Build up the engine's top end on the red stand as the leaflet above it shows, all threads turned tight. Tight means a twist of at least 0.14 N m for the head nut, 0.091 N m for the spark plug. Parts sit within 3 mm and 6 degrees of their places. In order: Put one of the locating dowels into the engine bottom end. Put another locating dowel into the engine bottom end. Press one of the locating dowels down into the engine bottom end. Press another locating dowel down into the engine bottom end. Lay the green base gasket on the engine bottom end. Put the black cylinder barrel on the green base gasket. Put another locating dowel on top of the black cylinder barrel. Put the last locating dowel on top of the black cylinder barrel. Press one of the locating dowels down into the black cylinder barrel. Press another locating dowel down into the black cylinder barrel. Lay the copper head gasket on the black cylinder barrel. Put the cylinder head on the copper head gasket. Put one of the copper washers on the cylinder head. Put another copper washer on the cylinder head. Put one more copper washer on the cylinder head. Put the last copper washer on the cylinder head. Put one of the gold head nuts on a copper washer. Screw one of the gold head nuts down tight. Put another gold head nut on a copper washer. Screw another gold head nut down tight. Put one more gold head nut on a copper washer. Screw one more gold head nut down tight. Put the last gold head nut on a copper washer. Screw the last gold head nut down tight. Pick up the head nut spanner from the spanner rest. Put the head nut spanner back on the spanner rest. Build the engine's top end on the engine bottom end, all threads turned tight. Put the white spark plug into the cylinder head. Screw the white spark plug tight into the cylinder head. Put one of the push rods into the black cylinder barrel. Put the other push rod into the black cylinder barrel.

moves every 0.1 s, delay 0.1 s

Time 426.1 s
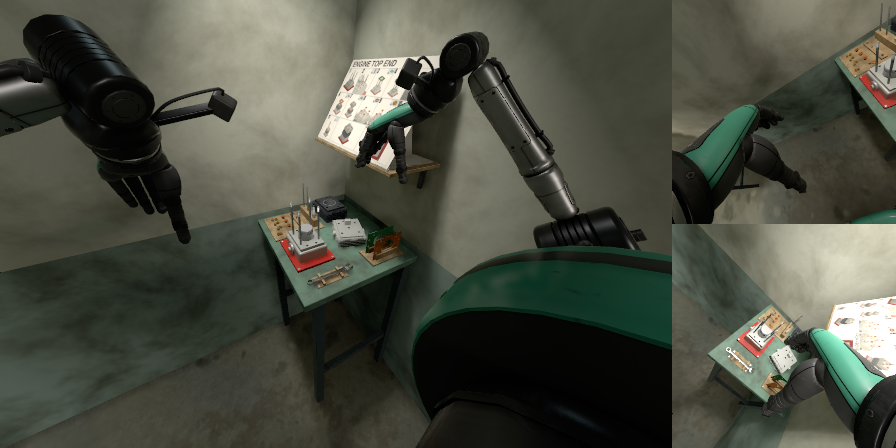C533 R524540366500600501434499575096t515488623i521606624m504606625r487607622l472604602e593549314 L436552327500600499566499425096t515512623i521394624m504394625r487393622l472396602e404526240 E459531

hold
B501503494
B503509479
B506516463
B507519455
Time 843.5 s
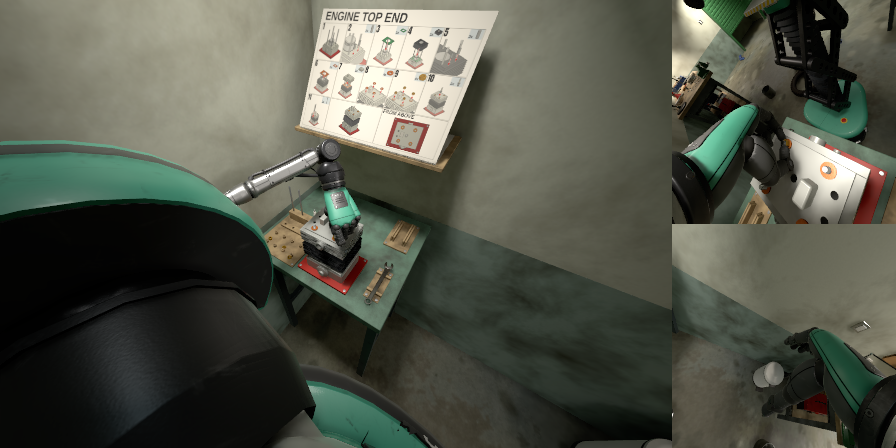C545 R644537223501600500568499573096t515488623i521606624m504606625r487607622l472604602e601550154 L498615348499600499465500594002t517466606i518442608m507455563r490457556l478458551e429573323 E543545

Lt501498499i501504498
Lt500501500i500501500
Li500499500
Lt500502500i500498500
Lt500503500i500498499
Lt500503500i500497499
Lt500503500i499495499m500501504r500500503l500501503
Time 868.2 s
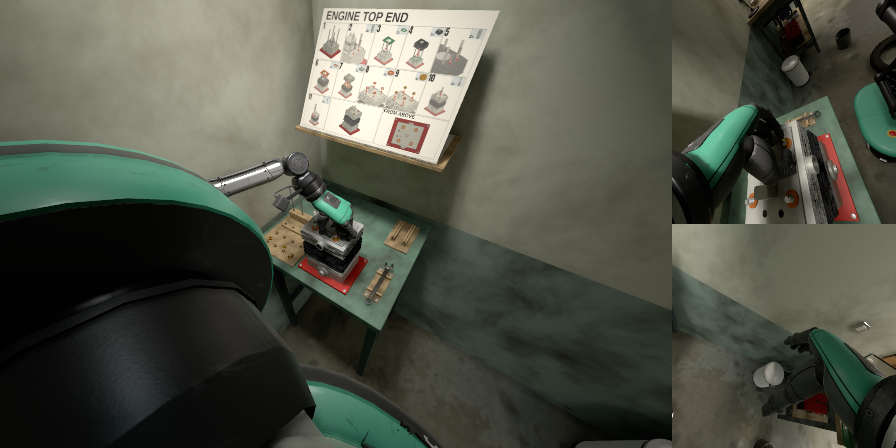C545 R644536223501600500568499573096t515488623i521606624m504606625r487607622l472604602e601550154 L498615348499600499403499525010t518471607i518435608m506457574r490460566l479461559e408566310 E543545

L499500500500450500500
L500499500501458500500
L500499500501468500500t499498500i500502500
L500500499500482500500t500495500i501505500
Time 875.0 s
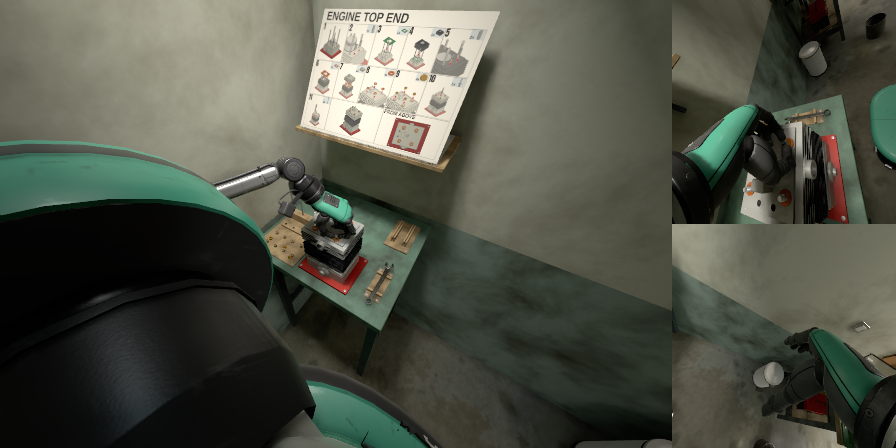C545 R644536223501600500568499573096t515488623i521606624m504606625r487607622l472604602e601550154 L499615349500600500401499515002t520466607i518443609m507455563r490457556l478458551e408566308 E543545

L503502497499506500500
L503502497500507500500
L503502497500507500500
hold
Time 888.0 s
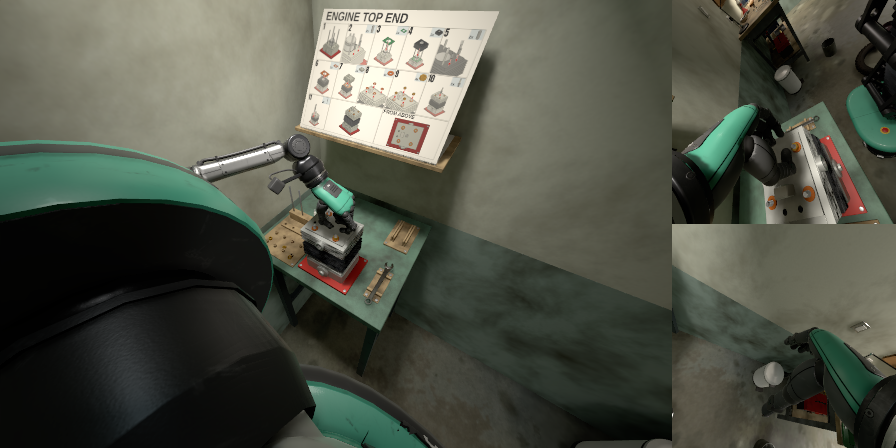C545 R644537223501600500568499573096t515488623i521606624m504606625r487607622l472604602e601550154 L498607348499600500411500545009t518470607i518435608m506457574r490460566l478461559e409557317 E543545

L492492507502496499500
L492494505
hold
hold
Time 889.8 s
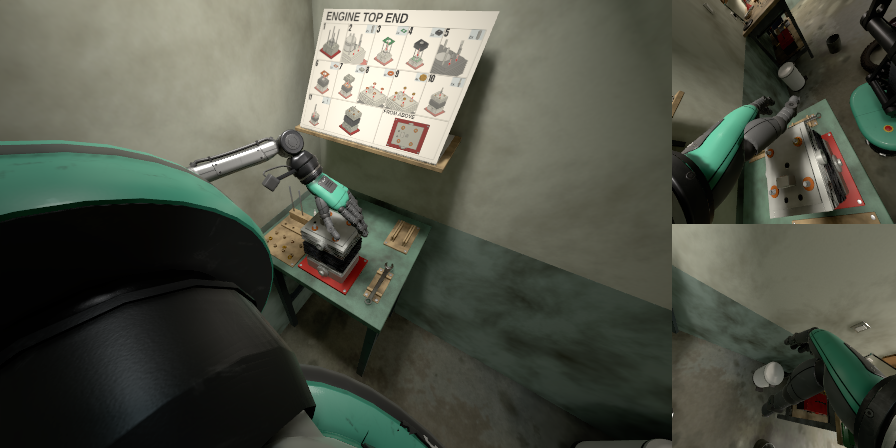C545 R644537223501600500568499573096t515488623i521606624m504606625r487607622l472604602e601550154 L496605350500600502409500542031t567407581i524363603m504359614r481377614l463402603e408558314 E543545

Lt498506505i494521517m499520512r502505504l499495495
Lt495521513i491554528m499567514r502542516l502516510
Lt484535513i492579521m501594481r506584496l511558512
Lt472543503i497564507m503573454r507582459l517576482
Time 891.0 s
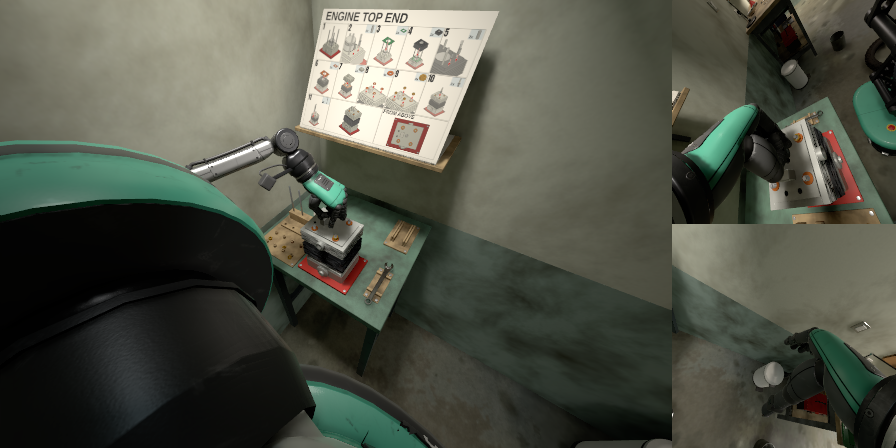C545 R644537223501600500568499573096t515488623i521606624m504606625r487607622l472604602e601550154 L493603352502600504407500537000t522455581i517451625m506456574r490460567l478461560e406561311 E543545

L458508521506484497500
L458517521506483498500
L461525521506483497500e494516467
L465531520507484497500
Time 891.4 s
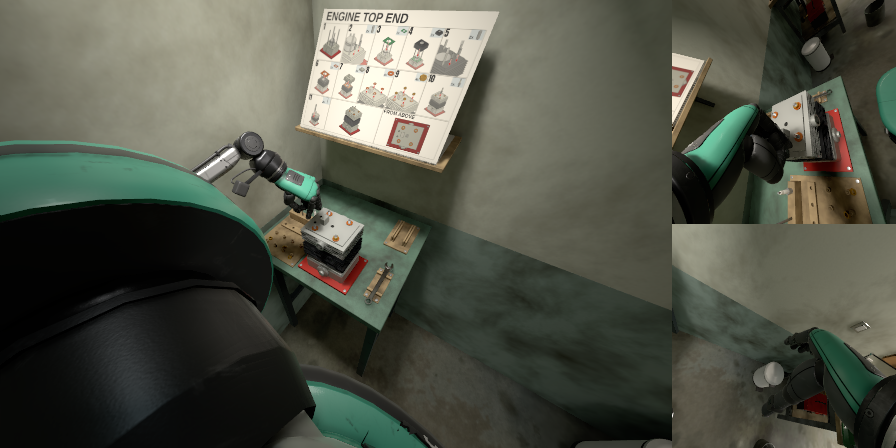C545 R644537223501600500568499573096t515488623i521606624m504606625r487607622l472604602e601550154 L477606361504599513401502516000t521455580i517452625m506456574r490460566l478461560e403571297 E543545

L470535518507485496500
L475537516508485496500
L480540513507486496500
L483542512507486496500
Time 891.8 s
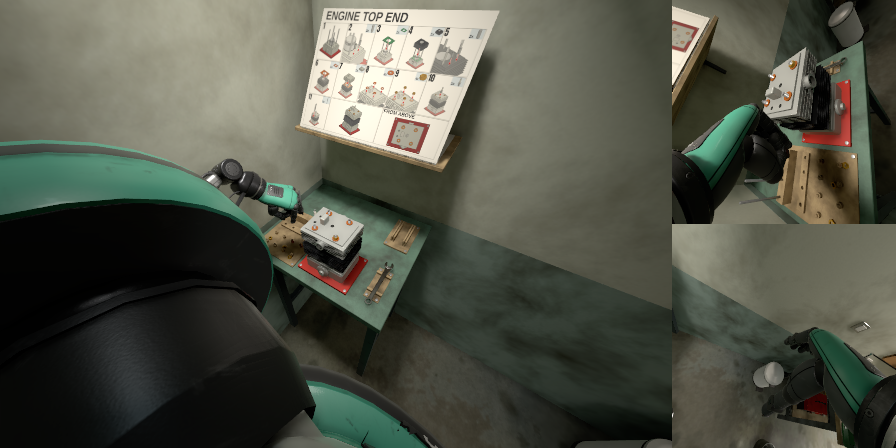C545 R644536223501600500568499573096t515488623i521606624m504606625r487607622l472604602e601550154 L464619369506597523400508494000t521455580i517452625m506456574r490460566l478461560e403578285 E543545

L485544511507485495500
L487546510507484495500
L490544507507486496500
L493541505506488497500
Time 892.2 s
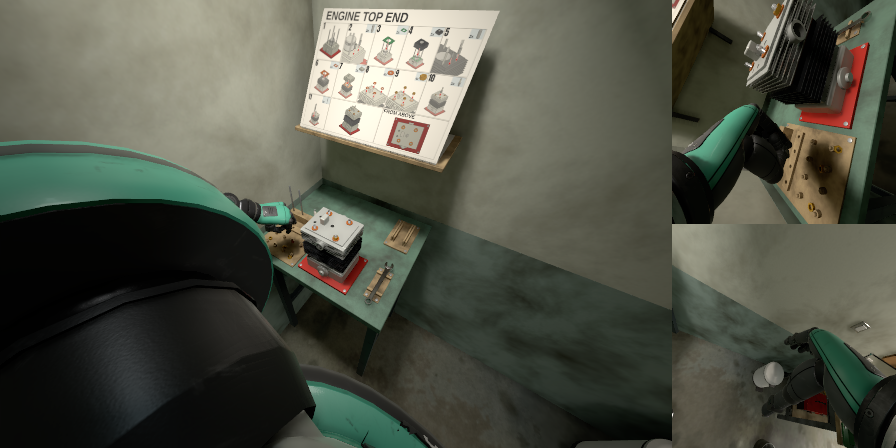C545 R644536223501600500568499573096t515488623i521606624m504606625r487607622l472604602e601550154 L458637374507594533405516475000t521455580i517452625m506456574r490460566l478461560e409586276 E543545

L496532503504491498500
L498520502
L500509501
L500503500
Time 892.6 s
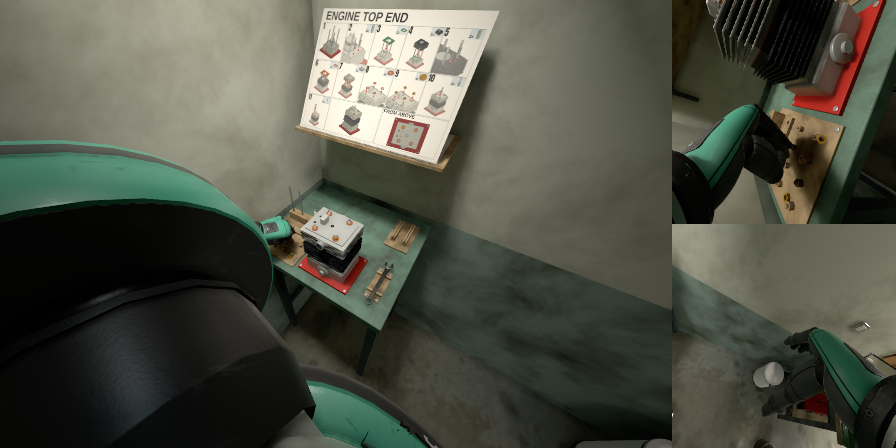C545 R644536223501600500568499573096t515488623i521606624m504606625r487607622l472604602e601550154 L455650376505592539409521464000t521455580i517452625m506456574r490460566l478461560e415592272 E543545

hold
hold
hold
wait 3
L500502500
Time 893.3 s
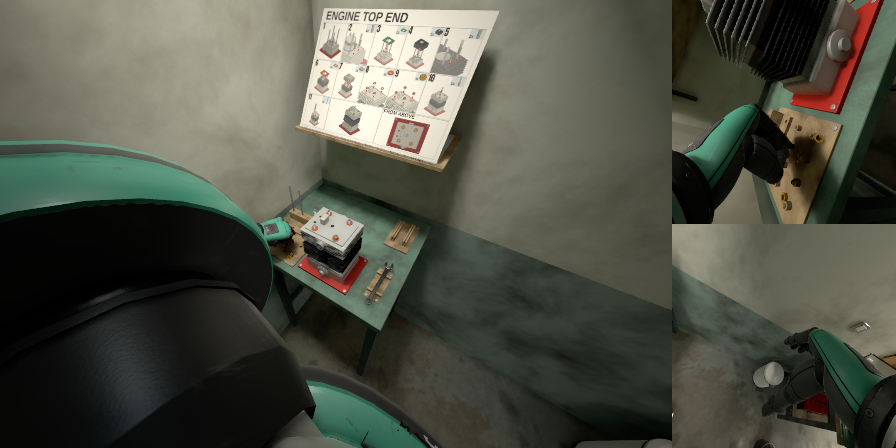C545 R644536223501600500568499573096t515488623i521606624m504606625r487607622l472604602e601550154 L455651376505592540409521464000t521455580i517452625m506456574r490460566l478461560e415592272 E543545

L500505500
L500508500
L500510500
L500509500
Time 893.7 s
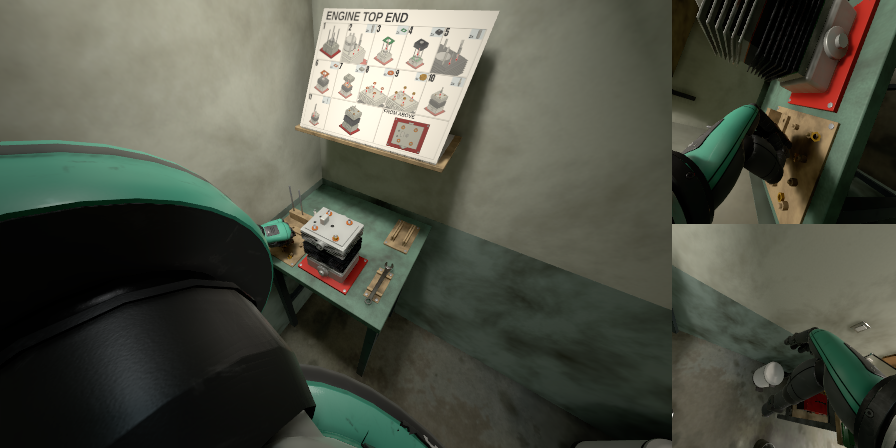C545 R644536223501600500568499573096t515488623i521606624m504606625r487607622l472604602e601550154 L455653376505592540409521464000t521455580i517452625m506456574r490460566l478461560e416593272 E543545

L500507500
L500505500
L499504501
L498502501
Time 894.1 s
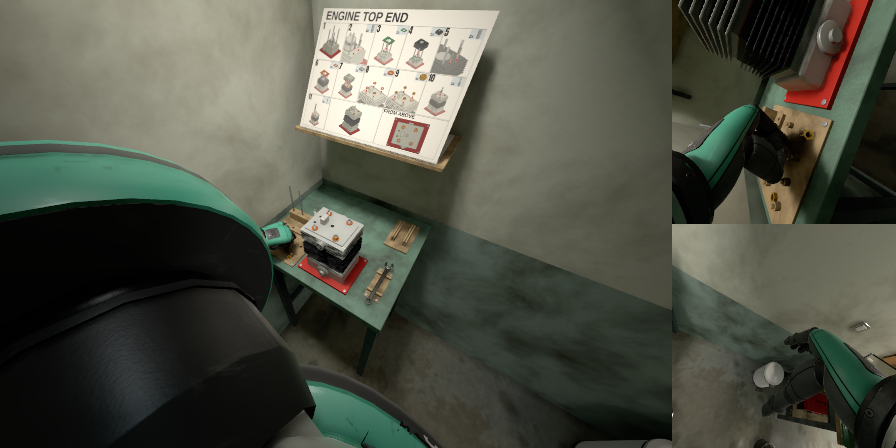C545 R644536223501600500568499573096t515488623i521606624m504606625r487607622l472604602e601550154 L455656376505592539409521464000t521455580i517452625m506456574r490460566l478461560e417594272 E543545

L496500501
L495500501
L495500500
L496500500
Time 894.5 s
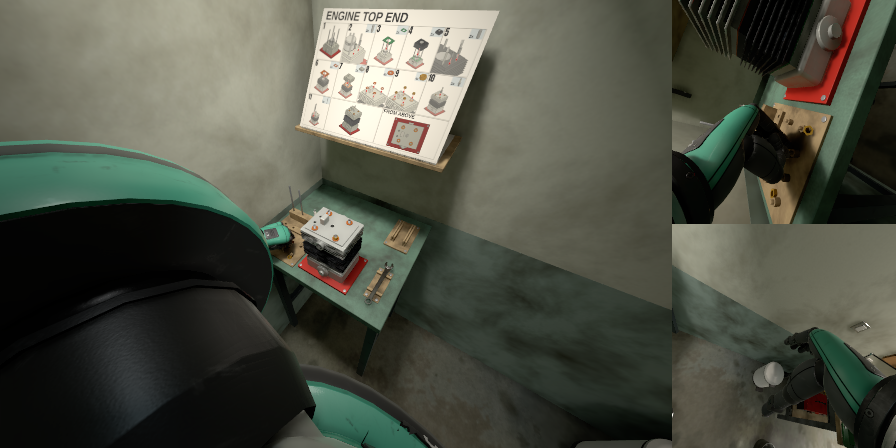C545 R644536223501600500568499573096t515488623i521606624m504606625r487607622l472604602e601550154 L454657377505592540409521464000t521455580i517452625m506456574r490460566l478461560e417594273 E543545

L496499500
L495500501
L495500501
L497499501
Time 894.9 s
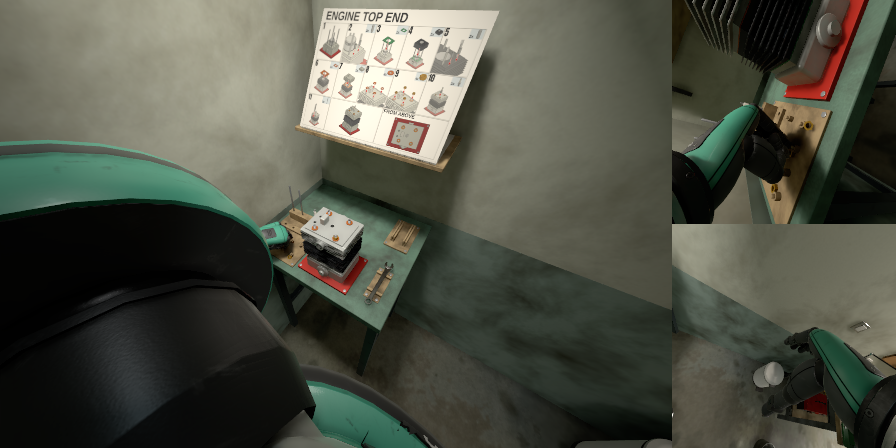C545 R644536223501600500568499573096t515488623i521606624m504606625r487607622l472604602e601550154 L452657377505592540409521464000t521455580i517452625m506456574r490460566l478461560e417593273 E543545

L499497501
L500493500
L501489500
L501484500
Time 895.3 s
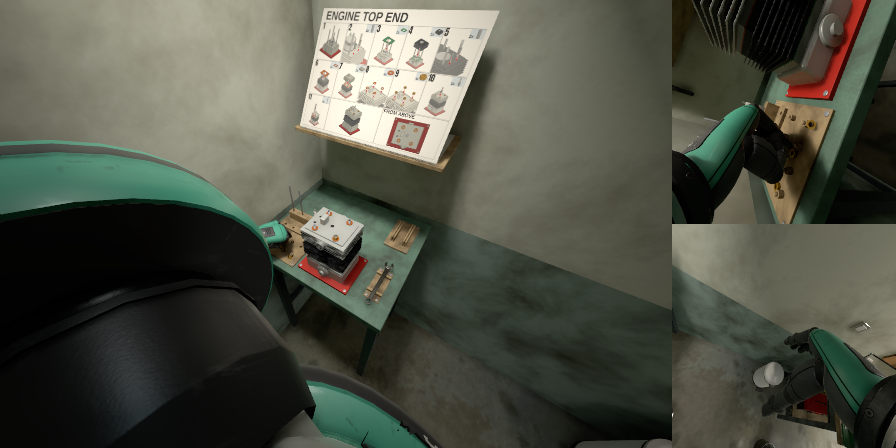C545 R644536223501600500568499573096t515488623i521606624m504606625r487607622l472604602e601550154 L451655377505592539409521464000t521455580i517452625m506456574r490460566l478461560e416593273 E543545

L500482500
L500483499
L500487500
L500493500
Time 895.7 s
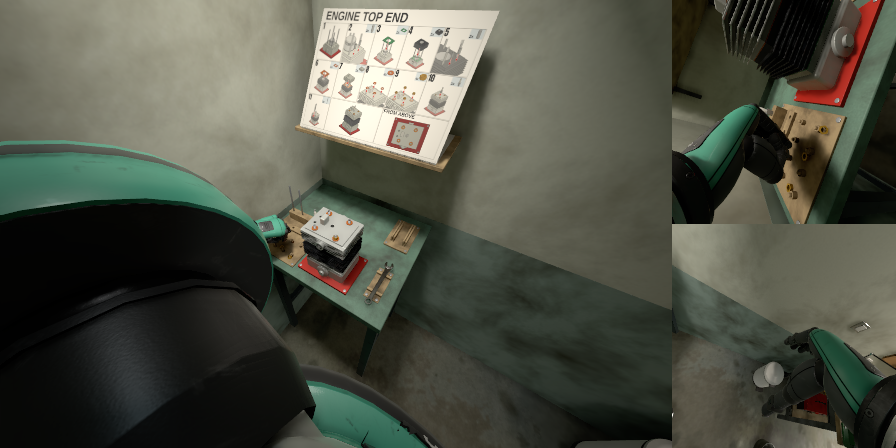C545 R644536223501600500568499573096t515488623i521606624m504606625r487607622l472604602e601550154 L452648377505592540409521464000t521455580i517452625m506456574r490460566l478461560e414591272 E543545

hold
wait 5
Lt500500502i500497501
Lt499502518i498483504
Lt496519538i497463503
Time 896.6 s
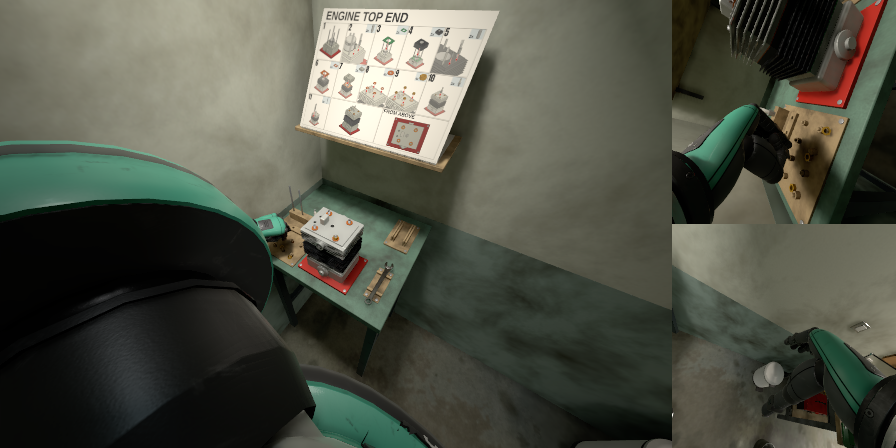C545 R644536223501600500568499573096t515488623i521606624m504606625r487607622l472604602e601550154 L452647377505592540409521464000t521455581i517451625m506456574r490460566l478461560e413591272 E543545

Lt495542539i498454499
Lt495551522i500465497l501500500
Lt498533506
Lt499517499i500487496
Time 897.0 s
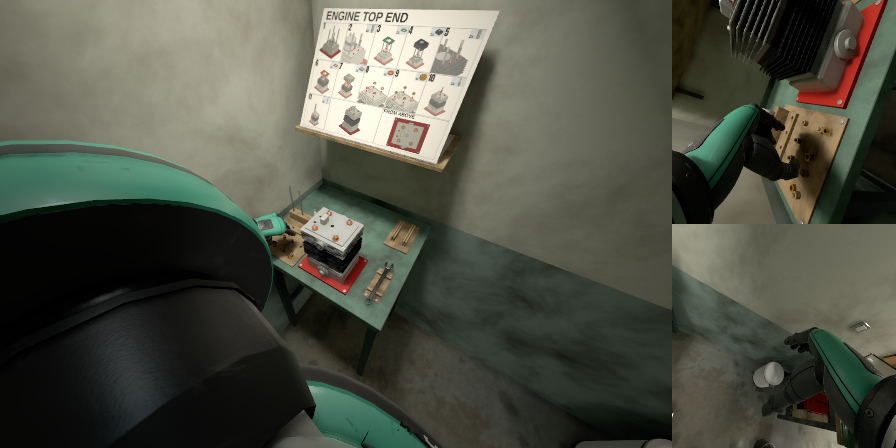C545 R644536223501600500568499573096t515488623i521606624m504606625r487607622l472604602e601550154 L452647377505592540409521464046t516493625i515408627m506456574r490460566l478461560e413591272 E543545

hold
Lt500505499i500493498
hold
hold
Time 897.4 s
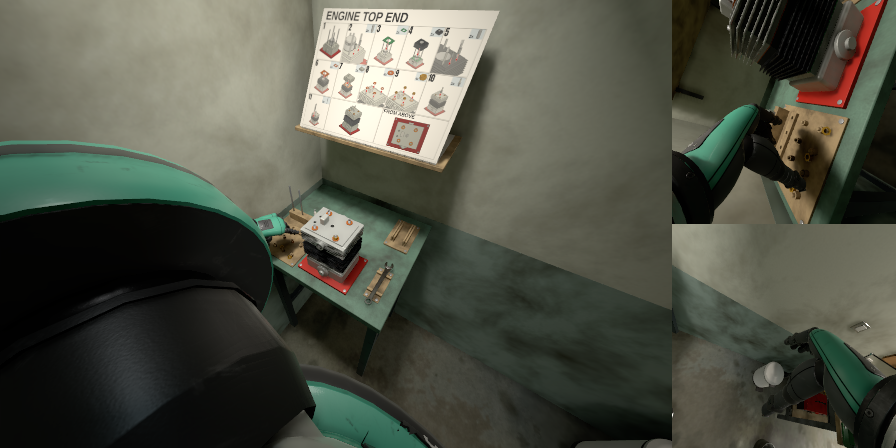C545 R644536223501600500568499573096t515488623i521606624m504606625r487607622l472604602e601550154 L452647377505592540409521464069t515511623i515398625m506456574r490460566l479461560e413591272 E543545

L500500500498497500500t500494501i500508501
L500500500496494500500t500488501i500512501
L500500501494491499500t500487501i500511501
L499500502492488499500t500489498i500511493
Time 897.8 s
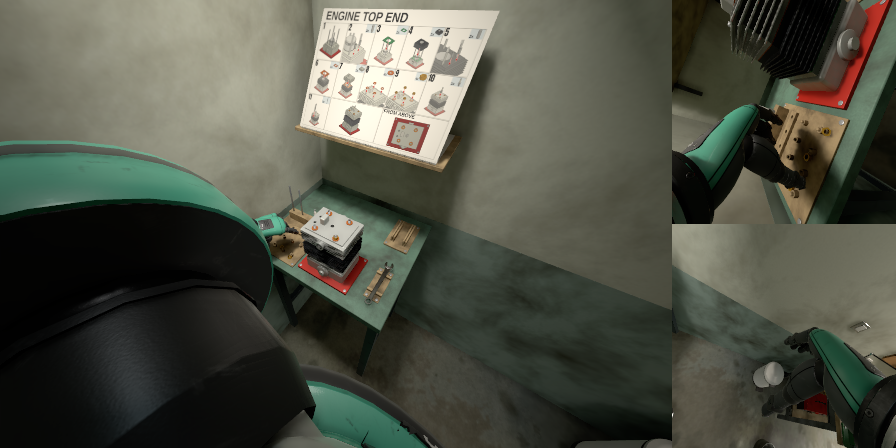C545 R644536223501600500568499573096t515488623i521606624m504606625r487607622l472604602e601550154 L452647377504593537411519460060t515506624i515404625m506456574r490460566l479461560e413590272 E543545

L499500502490487498500t500490492i500513486
L499501502490486498500t500487483i501512483
L498502502490486499500i501509489
L497503502490486499500t500491490i501510496
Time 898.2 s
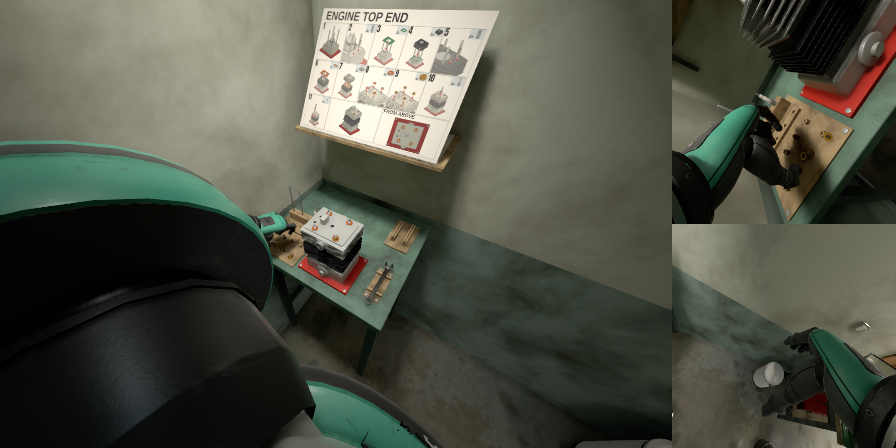C545 R644536223501600500568499573096t515488623i521606624m504606625r487607622l472604602e601550154 L451648377500597525420515442035t516489616i516421612m506456574r490460566l479461560e413590273 E543545

L497503502490486498500t501490497i501510500
L497503502490486498500t502490499i501505500
L496505501490486499500t501494500i500501500
L495506501491487499500t500501499i501502499m500500499r500500498l500499499
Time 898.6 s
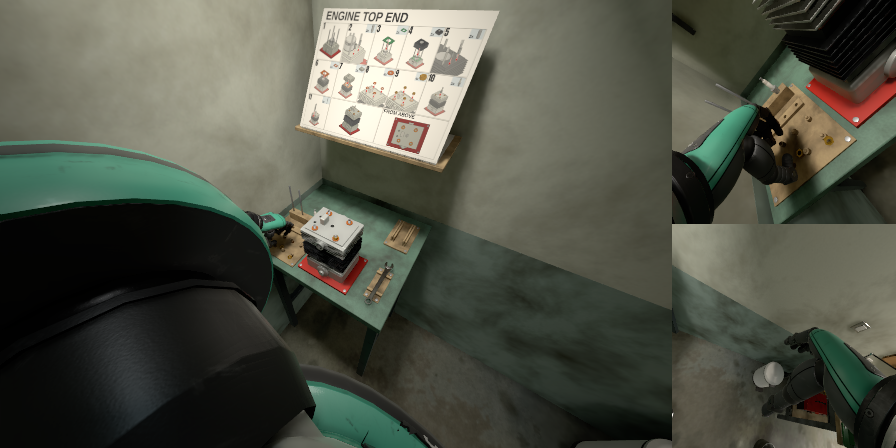C545 R644536223501600500568499573096t515488623i521606624m504606625r487607622l472604602e601550154 L450649377498599511433507426017t517477607i517432608m506456574r490460566l479461560e415592275 E543545

L496511501492490499500t499505500i500502500m501500500r500500499l500499500
L497515501495493499500t500499500i500502500m500500501
L499516500497496499500m500500501r500500501
L499514500t501496500i500501500
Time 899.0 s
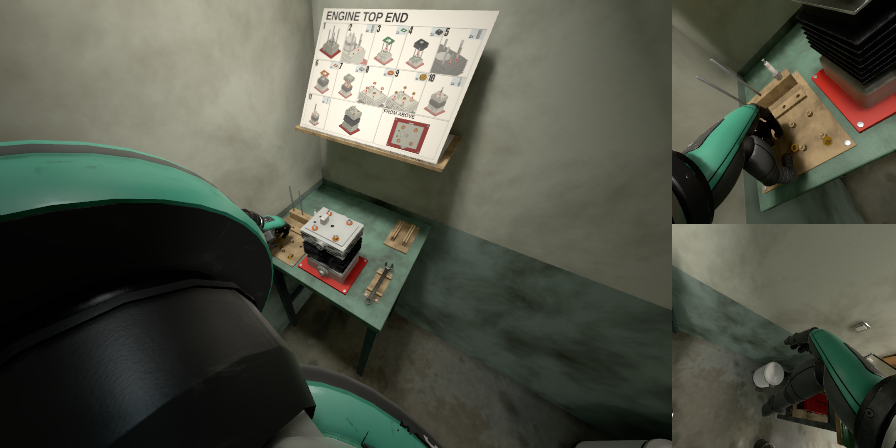C545 R644536223501600500568499573096t515488623i521606624m504606625r487607622l472604602e601550154 L448654377499600500445499416017t517477607i517434608m507456574r490460565l478461559e417593278 E543545

L500508500t500500499i500501500
Lt500498499i501504499m500500498r500500498l501500499
Lt499500500i500501500m500500499r500499500l501501500
Lt500498500i500502499m500500499r500500499l500500499
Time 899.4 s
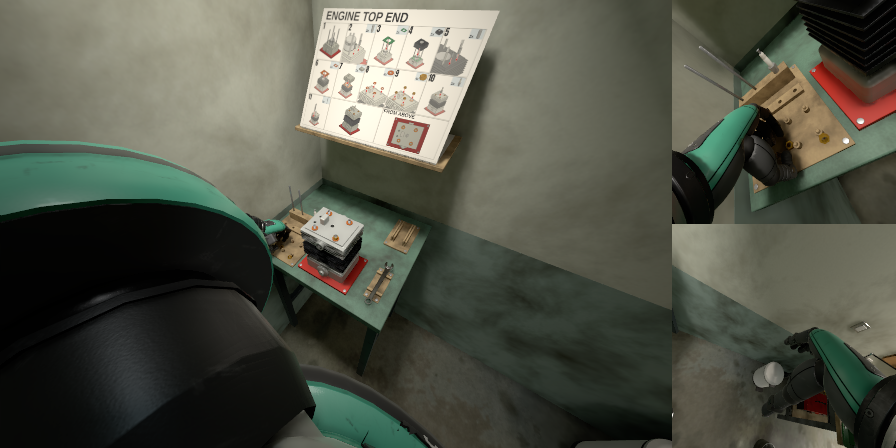C545 R644536223501600500568499573096t515488623i521606624m504606625r487607622l472604602e601550154 L448658377500600499446499416013t517474606i518435607m506456574r490460566l478460559e419594278 E543545

Li499498501m500500501r500500501l500500501
Lt501499500
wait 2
L500501500
L500502500
L500505500
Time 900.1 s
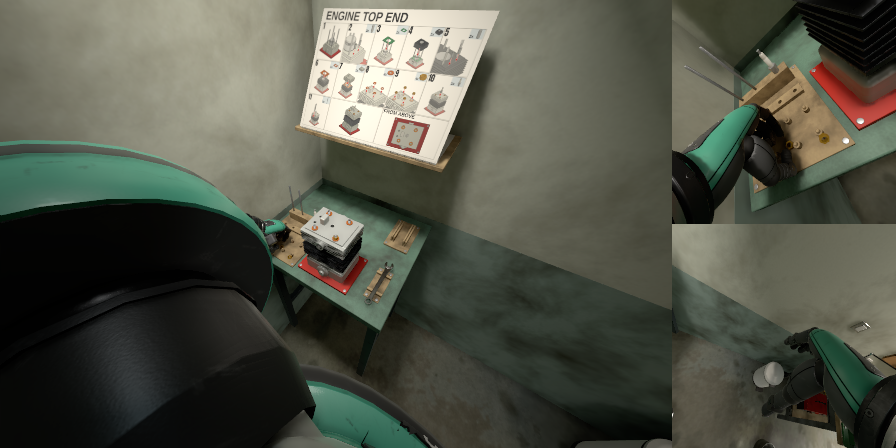C545 R644536223501600500568499573096t515488623i521606624m504606625r487607622l472604602e601550154 L448658377499600499446499416012t518472606i517434608m506457574r490460566l479461560e419594278 E543545

L500507500500500501500
L500508500
L500508500501500500500
L500506500501500500500
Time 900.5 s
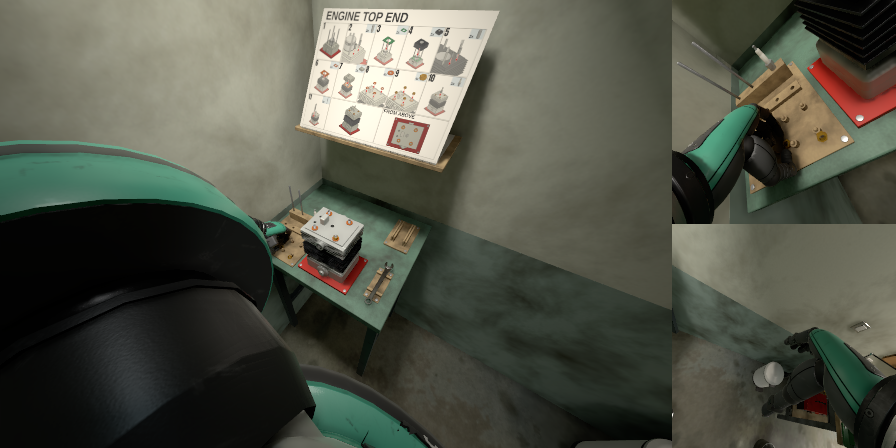C545 R644536223501600500568499573096t515488623i521606624m504606625r487607622l472604602e601550154 L448660377499600499446498416012t518472606i517434608m506457574r490460566l479461560e419594278 E543545

L500504500
hold
L500502500
Lt500498500i500502500
Lt500495500i501505500
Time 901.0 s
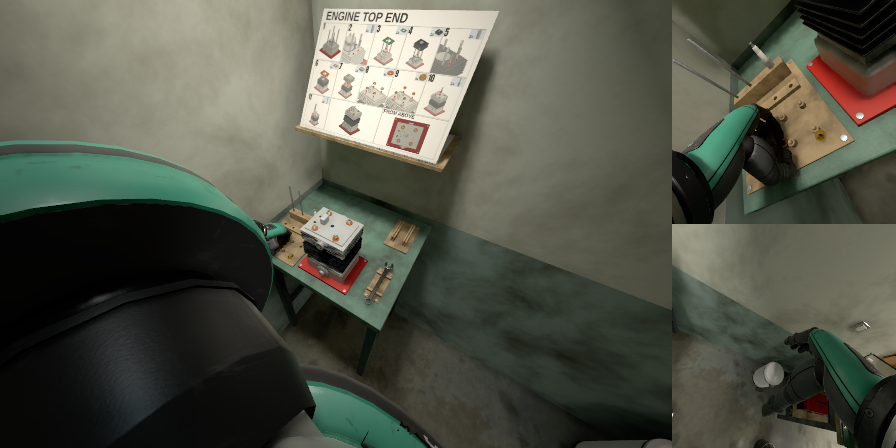C545 R644536223501600500568499573096t515488623i521606624m504606625r487607622l472604602e601550154 L448662378499600500446499416011t518472606i517435607m506457574r490460566l479461560e420595279 E543545

hold
Li501504501
Lt500498500i500504501
Lt500498500i500504500
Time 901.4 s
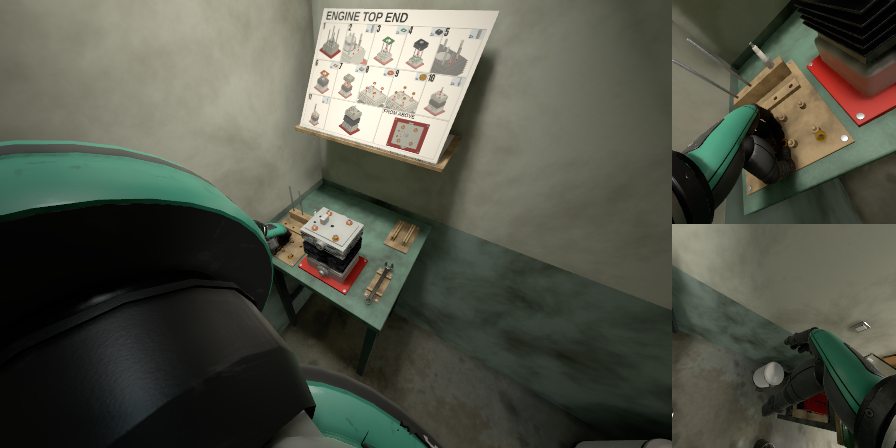C545 R644536223501600500568499573096t515488623i521606624m504606625r487607622l472604602e601550154 L448662378499600500446499416004t518467606i519439607m506457574r490460566l479461560e420595278 E543545

Lt500498500i500505500
Lt500500499i500501499l500500499
Lt500498498i500502498m500500497r500500497l500500497
Ll501500497
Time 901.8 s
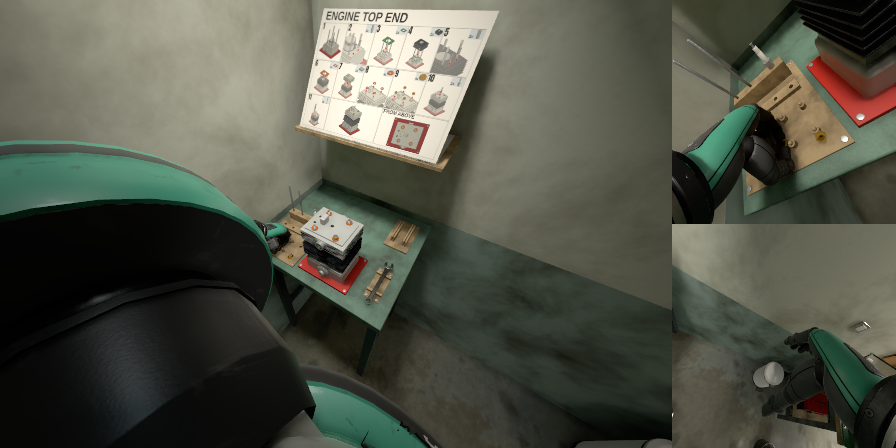C545 R644537223501600500568499573096t515488623i521606624m504606625r487607622l472604602e601550154 L448662378499600500446499416002t517467606i518442608m506457574r490460566l479461560e420595279 E543545

Lt500497499i500503499m500500497r500500497
L499500499m500500497r500500497l501499498
L499499499m500500497l500500498
L500497500i501504499m500500497r500500497l500500498
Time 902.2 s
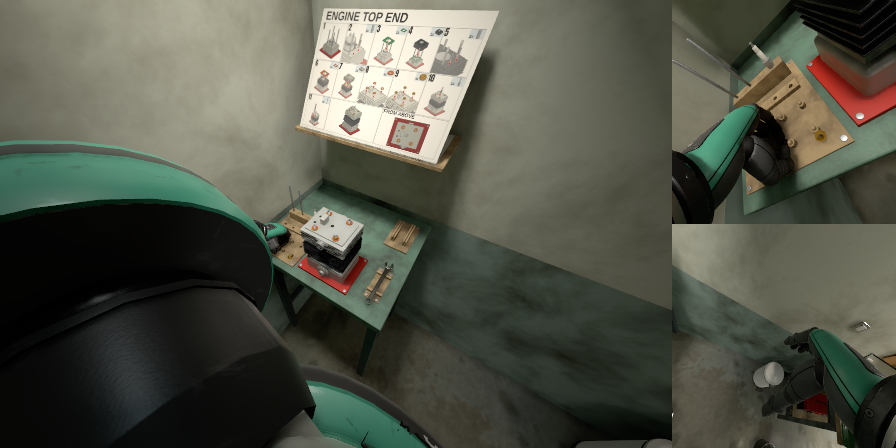C545 R644536223501600500568499573096t515488623i521606624m504606625r487607622l472604602e601550154 L448662377499600500446499416002t518466606i518442607m507456570r490460562l479460556e420595278 E543545

L500494500m500500497r500500497l500500498
L500490501
L500488500t500497499m500499497r500499498l500499498
L500487500
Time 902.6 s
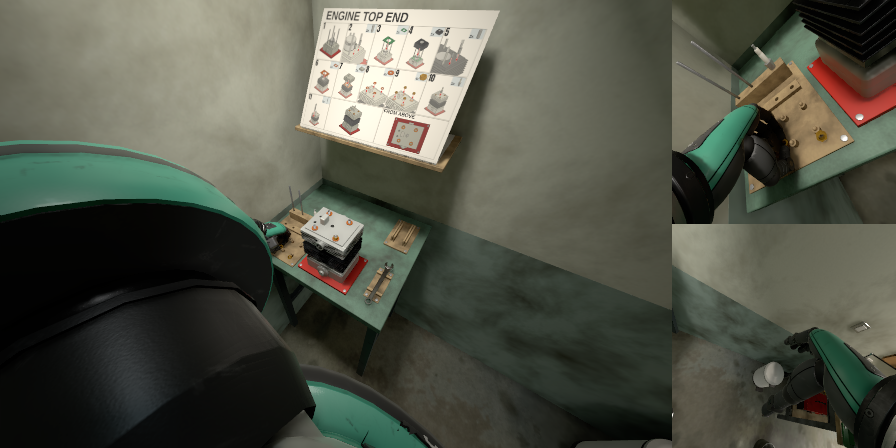C545 R644536223501600500568499573096t515488623i521606624m504606625r487607622l472604602e601550154 L448660377499600500446499416002t517466606i519442608m507456566r490460559l479460554e419594278 E543545

L500486500
L500487500i500504499r499498499
L500491500
L500496500
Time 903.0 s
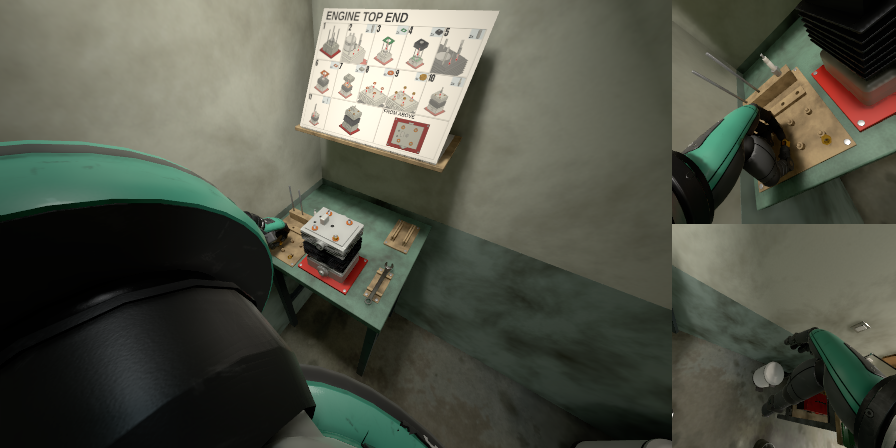C545 R644536223501600500568499573096t515488623i521606624m504606625r487607622l472604602e601550154 L448654377498600500446499416002t517466606i519442608m507455564r490459558l478459552e418593277 E543545

hold
L500499500
hold
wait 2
L505493501500501500500
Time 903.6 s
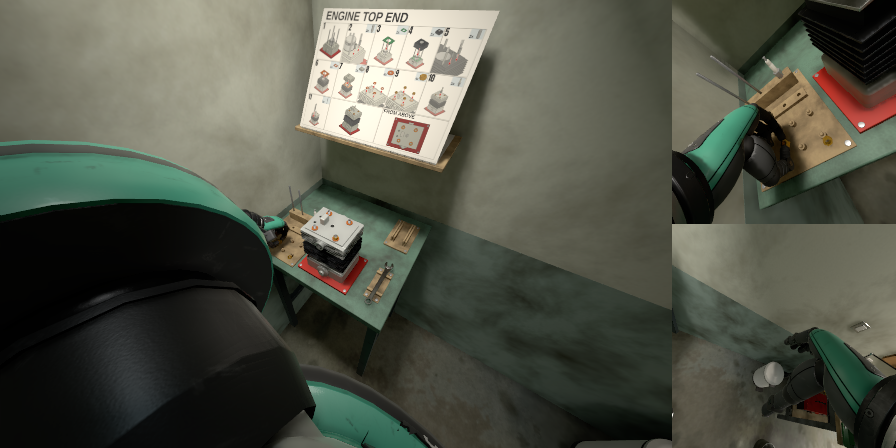C545 R644536223501600500568499573096t515488623i521606624m504606625r487607622l472604602e601550154 L448653377499600500446499416002t517466606i518442608m507455564r490457557l478459552e417593277 E543545

L511485501500503500500
L518473502500505499500
L523466502500506499500
L526461502501507499500
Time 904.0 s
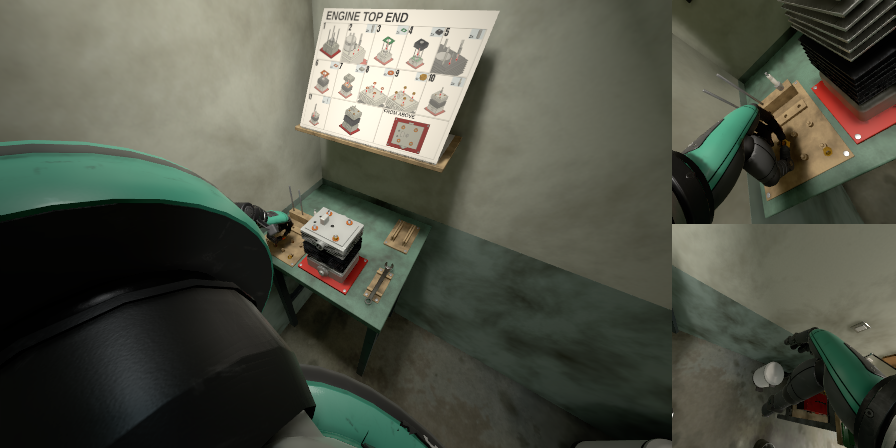C545 R644536223501600500568499573096t515488623i521606624m504606625r487607622l472604602e601550154 L453646378499600500442499418002t517466606i518442608m507455564r490457557l478459552e417592279 E543545

L527461501500507499500
L528460500500507499500
L529460498500507499500
L531461497501508499500i501504497
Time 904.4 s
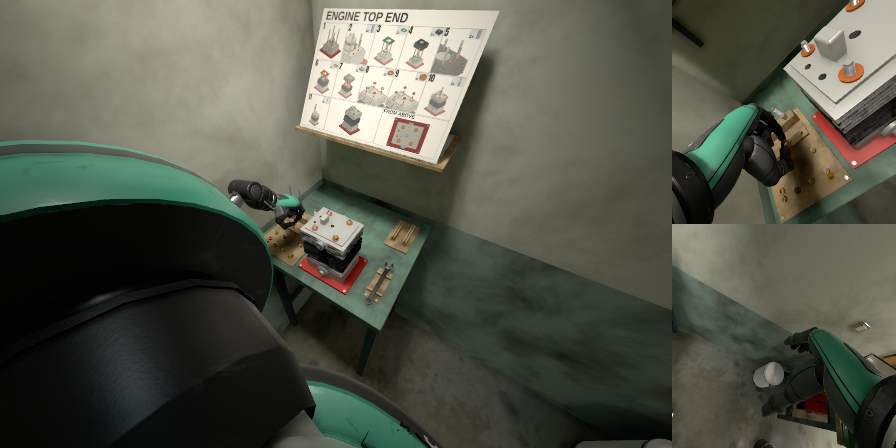C545 R644536223501600500568499573096t515488623i521606624m504606625r487607622l472604602e601550154 L464630378500600501435501424002t517466606i518442608m507455564r490457557l478459552e415590284 E543545

L532463497501509499500
L533466496501510499500
L533469496501510499500
L535472494501511499500
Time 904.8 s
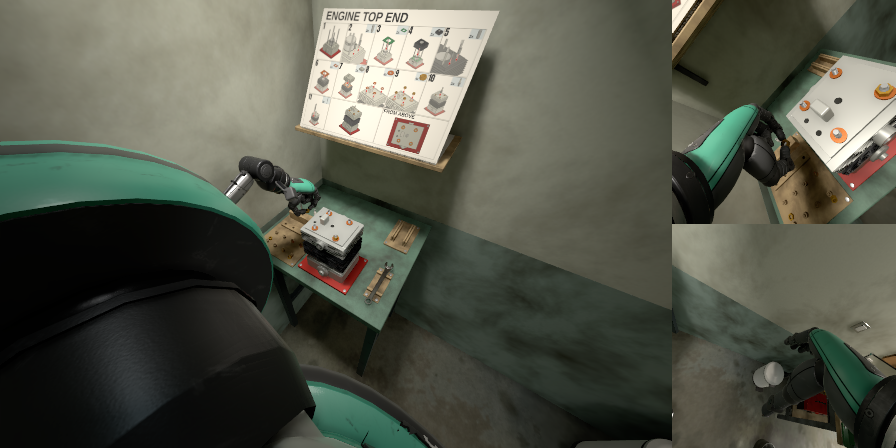C545 R644536223501600500568499573096t515488623i521606624m504606625r487607622l472604602e601550154 L478615377501600502425502434002t517466606i518442608m507455564r490457557l478459552e415588291 E543545

L536476492501511499500
L531488492500509499500
L522500494500506499500
L511507497
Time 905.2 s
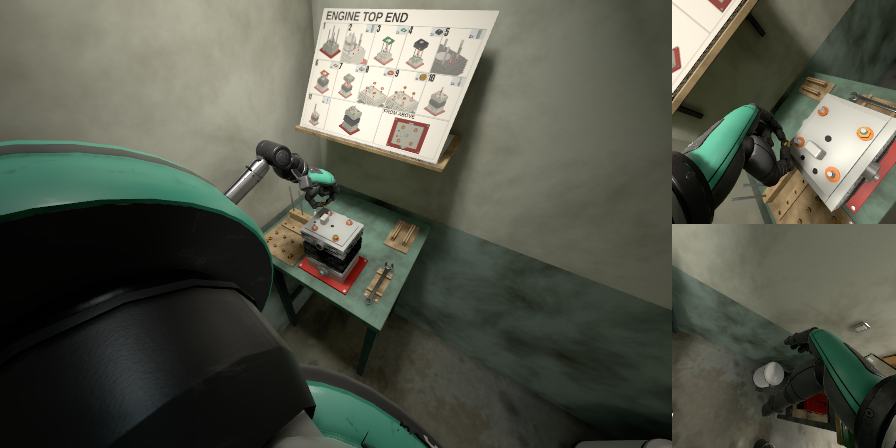C545 R644536223501600500568499573096t515488623i521606624m504606625r487607622l472604602e601550154 L491608374502600503417503444002t517466606i518442608m507455564r490457557l478459552e417586299 E543545

L504509498
L500507500
hold
hold
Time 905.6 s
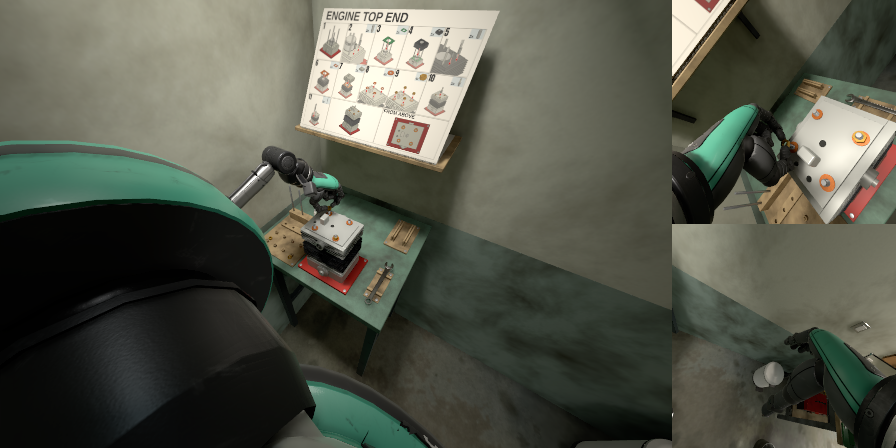C545 R644536223501600500568499573096t515488623i521606624m504606625r487607622l472604602e601550154 L493611373503600503416504445002t517466606i518442608m507455564r490457557l478459552e419586299 E543545

hold
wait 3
L500500499499500501500
L500501499499500502500
L500502500498500503500
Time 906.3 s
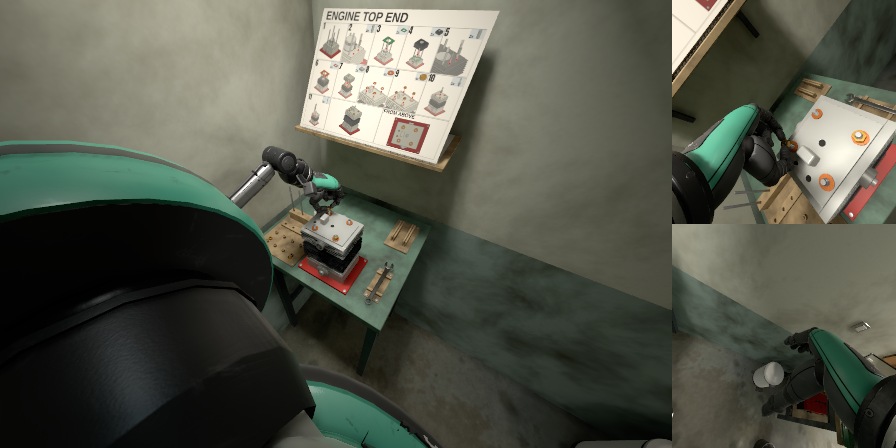C545 R644536223501600500568499573096t515488623i521606624m504606625r487607622l472604602e601550154 L493611373502600502416503445002t517466606i518442608m507455564r490457557l478459552e418586299 E543545

L500502500498500503500
L500503500499500502500
L500504499
hold
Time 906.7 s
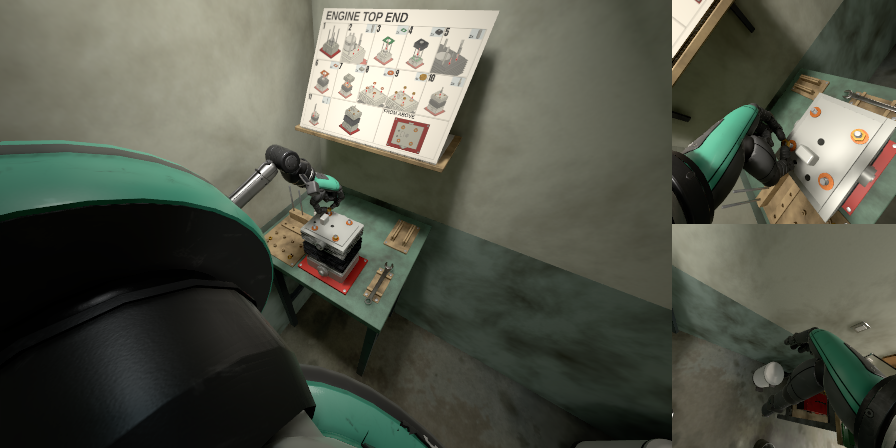C545 R644536223501600500568499573096t515488623i521606624m504606625r487607622l472604602e601550154 L493612373499600501416499445002t517466606i518442608m507455564r490457557l478459552e419585301 E543545

L500501500
hold
hold
L500500500
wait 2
Lt501495498i501506497l500499499
L500501500t501494498m500500499r500500499
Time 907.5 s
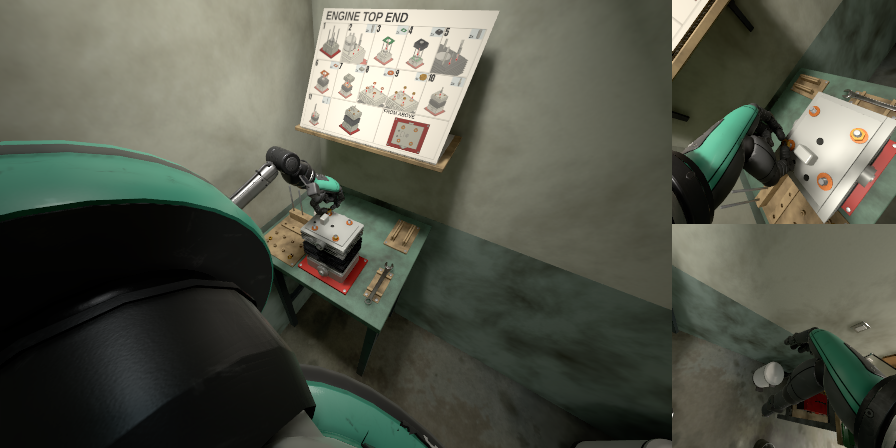C545 R644536223501600500568499573096t515488623i521606624m504606625r487607622l472604602e601550154 L493613373499600501416499445002t517466606i518442608m507455564r490457557l478459552e419586301 E543545

L500502500i501507497
L500503500r500499499
L500503500t501494497
hold
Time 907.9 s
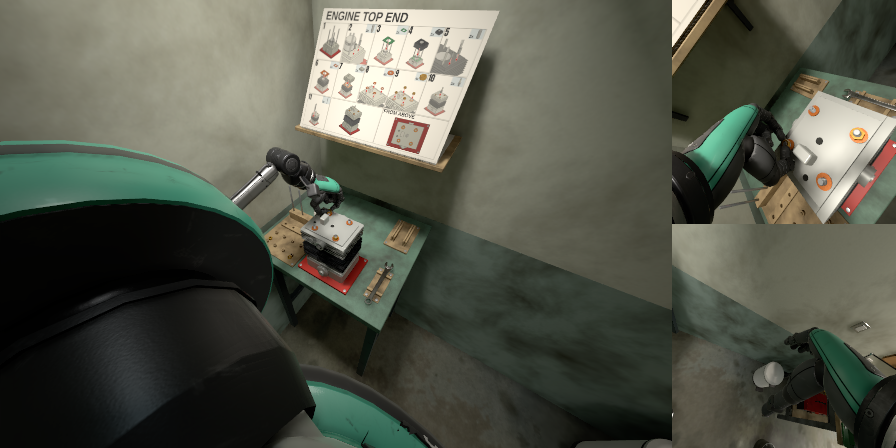C545 R644536223501600500568499573096t515488623i521606624m504606625r487607622l472604602e601550154 L493613373499600500416499445002t518466607i518443608m507455563r490457556l478458551e419586301 E543545

hold
L500502500500502500500
L500501500500509500500
L501501500500518501500
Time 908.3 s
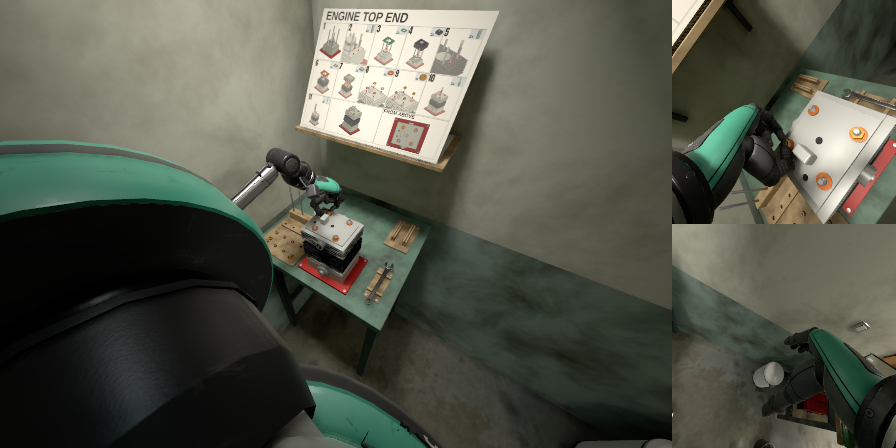C545 R644536223501600500568499573096t515488623i521606624m504606625r487607622l472604602e601550154 L493614373499600501415500447002t518466606i518443608m507455563r490457556l478458551e419586301 E543545

L501501500500530501500
L501501499500539500500
L502501499499544500500
L502501499499545500500
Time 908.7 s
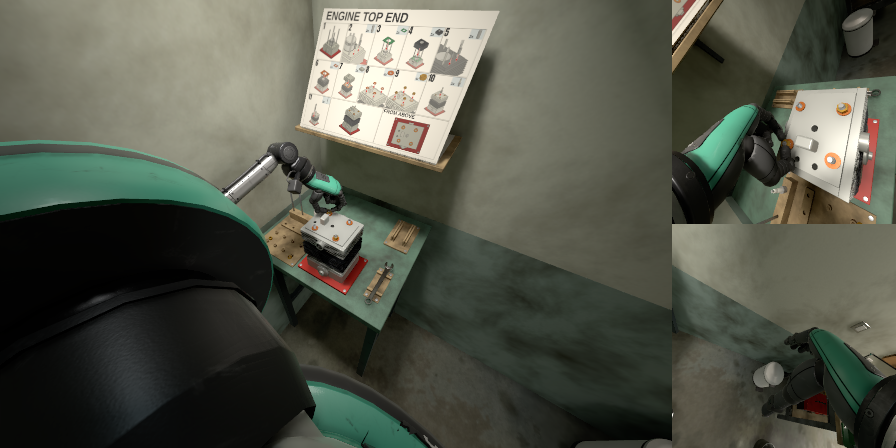C545 R644536223501600500568499573096t515488623i521606624m504606625r487607622l472604602e601550154 L493614373499600501401499489002t518466606i518443608m507455563r490457556l478458551e419581307 E543545

L501501499500545500500
L501501499500544499500
L501501499500544500500
L501500499500543500500
